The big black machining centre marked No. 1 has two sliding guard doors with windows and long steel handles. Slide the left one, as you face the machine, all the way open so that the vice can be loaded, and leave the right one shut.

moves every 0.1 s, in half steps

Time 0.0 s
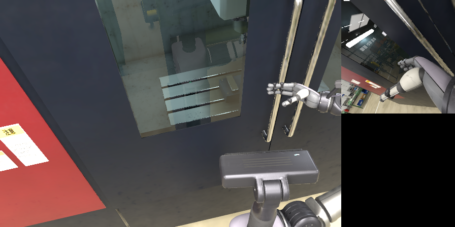C550 R556676403401494484483522596080t513490603i518589604m503590605r489590602e634738362

R496500499t500501500i500499500m500499500r500499500
R498502500505498497500t500509501i500491501m500491500r500491500
R500506502512498492500t500511501i500488501m500488500r500488500
R503512505522494484500t500507501i500493501m500489500r500490500
R507520508533492479500t500505500i500496500m500495500
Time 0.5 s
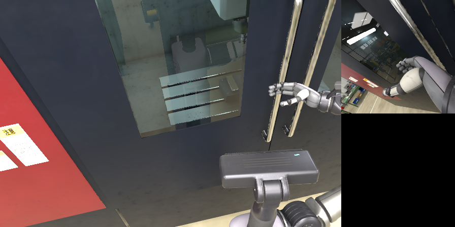C550 R557677404402502482482514597066t513499605i518578606m503578605r490578602e634738362

R508526510543488471500t500506500i500497500m500499500
R510532510551486466500t500516500i500492500m500498500
R510534510556486461500t500505500i500498500
R510536510558486460500t500496500i500502500m500499500
R508536510560484460500m500501500
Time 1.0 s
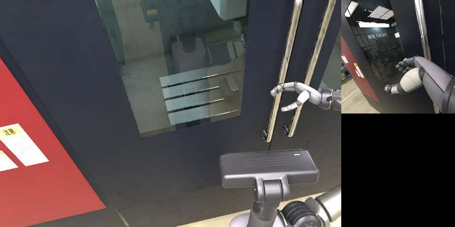C550 R560686406409536480472481594057t513506605i518575606m503576605r490578602e634739363

R508536510560484460500m500501500
R508538510560484460500
R508538508560484460500
R508538508560484462500
R509538506558484462500
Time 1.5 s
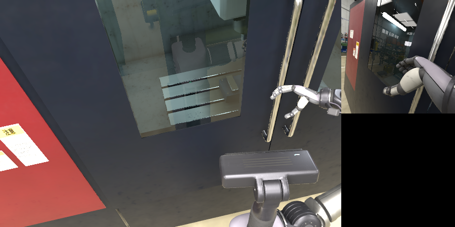C550 R563696409427568494451453574062t513502605i518577606m503577605r490578602e633740364

R509538506558486460500
R509540506558486460500
R509540506560484460500
R509540506560484460500
R509542504560484460500
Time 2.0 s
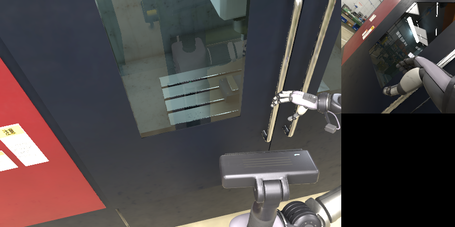C550 R566705411450584523428445542062t513502605i518577606m503577605r490578602e635742363

R509542504558486460500
R509542504558486462500
R509544506558484460500
R509544506558484460500
R509546506558484460500
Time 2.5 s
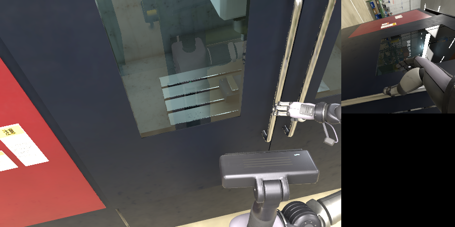C550 R569715414471578556409459510062t513502605i518577606m503577605r490578602e637747359

R509546506560484462500
R509546504558484462500
R509544504555486463500
R509540504551488466500
R507534506543490471500
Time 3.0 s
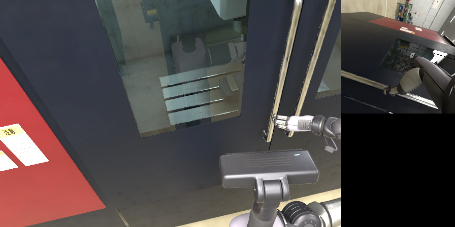C550 R573725416482554582402487488062t513502605i518577606m503577605r490578602e640756353

R505528505534490475500
R503520505524492483500
R502514502517496489500
R500508502510498494500
hold
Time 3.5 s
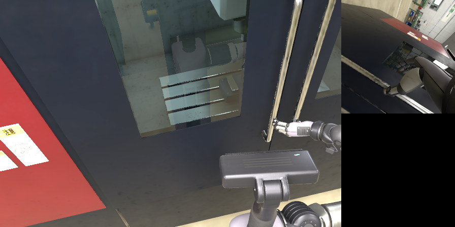C550 R574728417484542589402500482062t513502605i518577606m503577605r490578602e640761350

hold
hold
R498498500
hold
R496496499
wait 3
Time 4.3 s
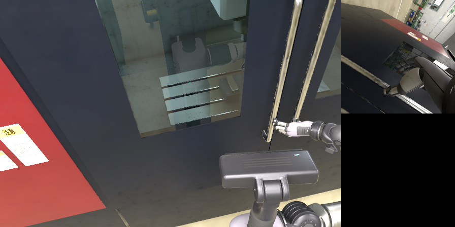C550 R574728417484542589402500482062t513502605i518577606m503577605r490578602e640760350

R494500519t500504500i500496500m500495500r500495500
R490500543
R485502566t500504500i500496500m500495500
R482502580t500504500i500496500m500495500r500495500
R483502578t500504500i500496500m500495500r500495500
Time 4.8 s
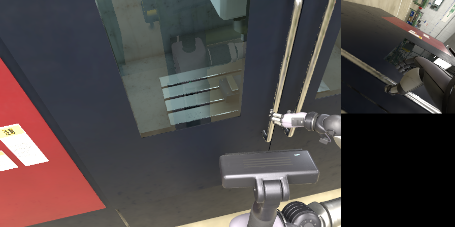C550 R571728428484543589402500482051t513507605i518571606m503570605r490571602e639756354

R484500570t500504500i500496500m500495500r500495500
R488500553t500504500i500496500m500495500r500495500
R492498537t500504500i500496500m500495500r500495500
R496498520t500504500i500495500m500495500r500495500
R496498507t500504500i500495500m500495500r500495500
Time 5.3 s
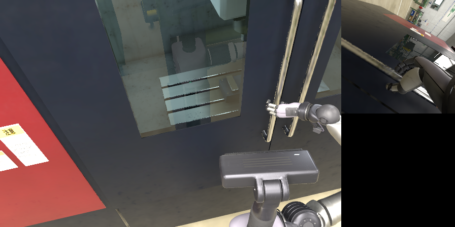C550 R570728438484543589402500482038t513513605i518565606m503562605r490563602e637751360

Rt500504500i500494500m500495500r500495500
Rt500504500i500494500m500495500r500495500
Rt500505500i500494500m500495500r500495500
Rt500505500i500494500m500495500r500495500
Rt500505500i500494500m500495500r500494500
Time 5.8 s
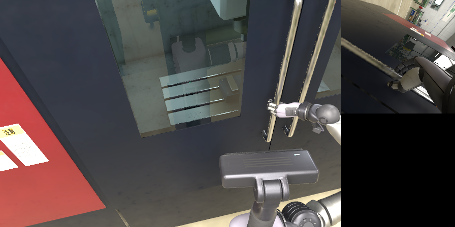C550 R570728438484542589402500482023t513519605i518556606m504555605r490556602e637751360

Rt500505500i500494500m500495500r500494500
Rt500506500i500498500m500495500r500494500
Rt500506500m500494500r500494500
Rt500506499i500500499m500499499r500494500
Rt500506498i500493498m500498498
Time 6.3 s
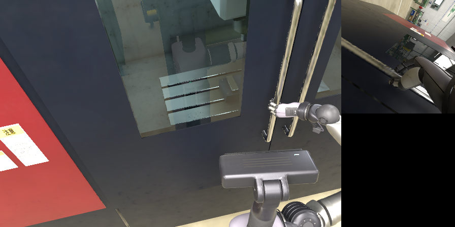C550 R570728438484542589402500482015t513525605i518555606m503551606r489547603e637751360

R494500499t501513496i500488497m500496498
R487498495t502519493i499484495m500493497r500496498
R477498493
R463498490t502520493
R446498486i500489496
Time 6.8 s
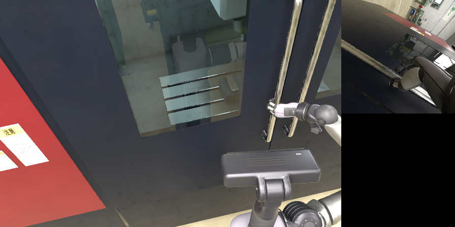C550 R568728438485542589401500483013t512521605i517547604m503546604r489543601e637750361

R428498482i500492497m500499499
R406498479500494498500t503526492i500493497m500498500e485480530
R384498476500492498500
R364498474500490498500
R351498471500490498500
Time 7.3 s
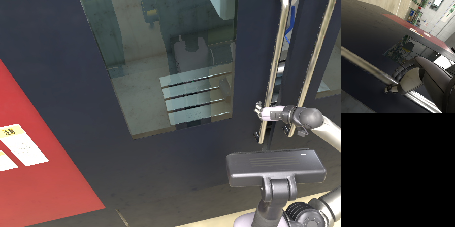C550 R553728435482542589402499481022t512506605i517539601m503543603r489543601e634745367

R347500470500488498500
R351500471500486498500
R359500473500486498500i500497500e445448555
R364500474502486500500t501527493i499493497e438452556
R365502472504484501500i499489495m500499499
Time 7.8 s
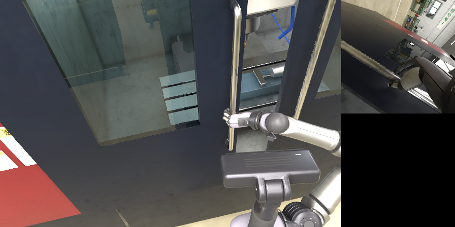C550 R523728430475542587404500472013t513518605i517545604m503544603r489543601e622733379

R361502471507482504500
R355502470509480504500t501524493m500500499
R351502469513480505500t501526493i500493496e414462545
R349502469515480505500t502530491i500498499e408470545
R350504467517480506500e404478544
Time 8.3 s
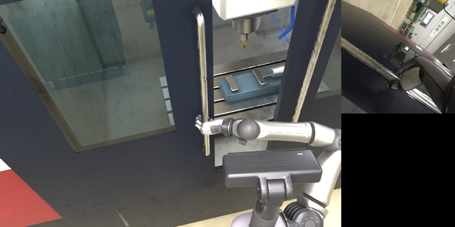C550 R496728425463534586408500461013t513516605i517541602m503543602r489543601e605724389

R352504467519480508500e401484541
R352504465521480509500t501527493i500497499e399496541
R354504464520480511500t501524493i500495498e394510542
R357504462520482511500t502522494
R357504460520482513500t502521494
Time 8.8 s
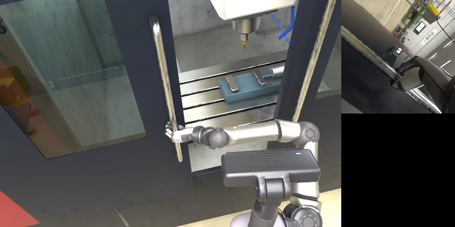C550 R466728421451519585414500450007t513522604i517541602m503543602r489543601e583723398

R355504460520484513500
R355504460518484512500
R353504459516486510500
R360504459515488507500t502521494
R367504460513490507500
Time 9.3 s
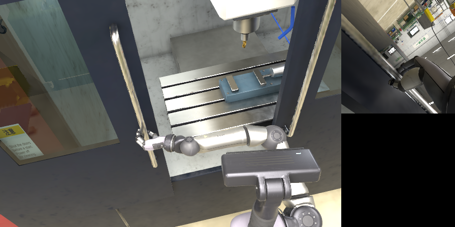C550 R438728416442505581419500442006t512523604i517539602m503543602r489543601e557729401

R381504463509492506500
R397504465
R413504468504496501500
R427504469t503518495i500496498
R441502472t504517495
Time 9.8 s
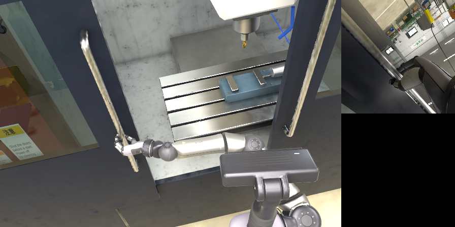C550 R420728413440501580420500440004t512525604i516540602m503543602r489543601e539732395

R450502475502498500500
R461502475
R466504476
R470504477
R474504480
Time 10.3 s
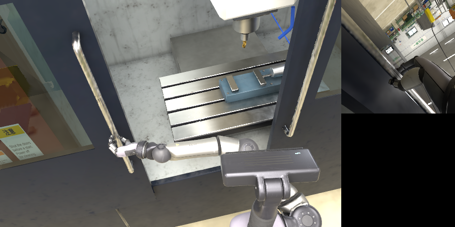C550 R415728412440500580420500440004t513524604i516540602m503543602r489543601e533732391

Rt503518495
Rt502521493i501500500
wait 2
R484504480t501513497
R490504481t500502500
R496504483t500498500i499501500m500501500r500501500
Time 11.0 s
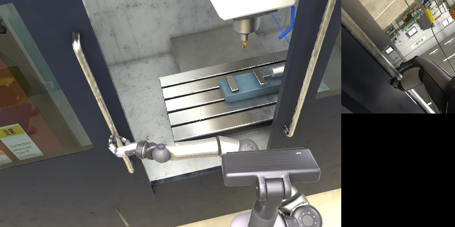C550 R415728412440500580420500440007t512522604i518540602m503543602r489543601e533732391

R503504486t501499500i499502500m500503500r500503500
R510502490t501500499i500504500m500504500r500505500
R516500491t502499499i500510501m500510501r500510500
R520498486497500497500t501490499i500522503m500519502r500521501
R526496477493500496500t501479500i500534503m500525503r500526501
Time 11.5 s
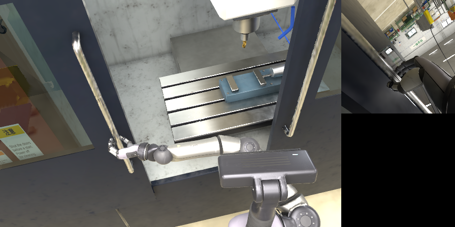C550 R417729410439501580420500439024t513515604i517551603m503554603r489554601e536732393

R538496457488500491500t500479500i501529502m500525502r500522502e532472505
R549496435483500486500t500490500i501517500r500516500e539462500
R558494423479500483500
R559496421477500483500
R550496431481500485500m500501500
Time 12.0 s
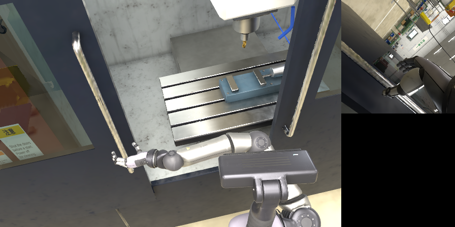C550 R426729399440515579420500439068t513498604i518579605m503579605r489579602e544724393

R538498447485500486500r500501500
R523498468
hold
hold
hold
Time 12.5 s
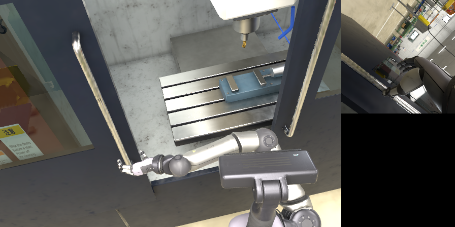C550 R433729390441526577421500439068t513499604i518579605m503579605r489580602e548719391

hold
hold
hold
hold
hold
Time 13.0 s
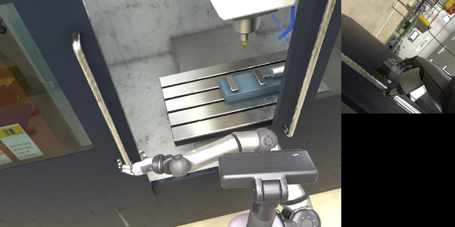C550 R433729390441526577421500439068t513499604i518579605m503579605r489580602e548719391

hold
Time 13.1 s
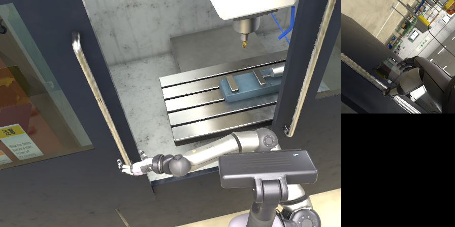C550 R433729390441526577421500439068t513499604i518579605m503579605r489580602e548719391

hold
hold
hold
hold
hold
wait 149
done
